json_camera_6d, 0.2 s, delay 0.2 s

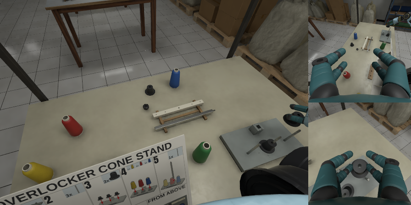R 521 36 541, 19 -15 97, 97 19 -16, 28, tips 19 -22 131, 19 22 131, -19 23 131, -19 -23 131. L -294 -49 251, 67 -12 73, 62 63 -47, 62, tips 19 39 131, 19 -39 131, -19 -39 131, -19 39 131. Base. Camera 602, 0 -63 -78
{"right": {"position": [0.521, 0.036, 0.541], "rotation": [0.164, -0.969, -0.185, 0.969, 0.194, -0.156], "gripper": 0.028, "thumb": [0.019, -0.022, 0.131], "index": [0.019, 0.022, 0.131], "middle": [-0.019, 0.023, 0.131], "ring": [-0.019, -0.023, 0.131]}, "left": {"position": [-0.294, -0.049, 0.251], "rotation": [0.404, -0.768, -0.497, 0.619, 0.630, -0.469], "gripper": 0.062, "thumb": [0.019, 0.039, 0.131], "index": [0.019, -0.039, 0.131], "middle": [-0.019, -0.039, 0.131], "ring": [-0.019, 0.039, 0.131]}, "base": [0.000, 0.000, 0.000]}

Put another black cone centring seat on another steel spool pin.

{"right": {"position": [0.526, 0.046, 0.534], "rotation": [0.164, -0.969, -0.185, 0.968, 0.194, -0.157], "gripper": 0.029, "thumb": [0.019, -0.023, 0.131], "index": [0.019, 0.023, 0.130], "middle": [-0.019, 0.017, 0.130], "ring": [-0.019, -0.017, 0.130]}, "left": {"position": [-0.294, -0.049, 0.251], "rotation": [0.403, -0.768, -0.498, 0.619, 0.630, -0.469], "gripper": 0.062, "thumb": [0.019, 0.039, 0.131], "index": [0.019, -0.040, 0.131], "middle": [-0.019, -0.040, 0.131], "ring": [-0.019, 0.040, 0.131]}, "base": [0.000, 0.000, 0.000]}
